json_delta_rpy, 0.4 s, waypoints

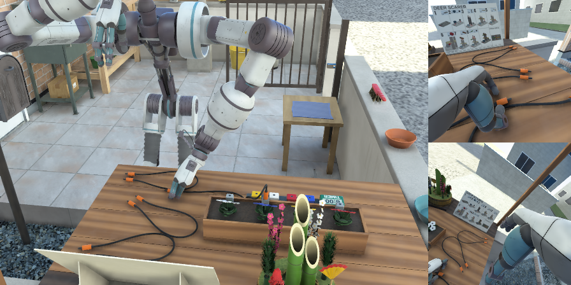R 597 69 566, 1 0 -100, 100 0 1, 119, tips 21 -14 152, 30 130 154, 6 130 155. L 536 196 2, 0 -45 -89, -100 -2 1, 17, tips 25 -32 132, 26 -85 135, 9 -54 93. Camera 1709 598 926, -85 -17 -50, -19 98 -2

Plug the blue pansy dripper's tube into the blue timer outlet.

{"right": {"position": {"x": 0.4, "y": 0.1, "z": -0.3}}, "left": {"position": {"x": -0.1, "y": 0.0, "z": 1.0}, "grip": 0.17, "thumb": {"thumb_x": -2.3, "thumb_y": 3.3, "thumb_z": 2.4}, "index": {"index_x": 0.0, "index_y": -0.1, "index_z": -0.1}, "middle": {"middle_x": 0.0, "middle_y": 0.0, "middle_z": 0.1}}}
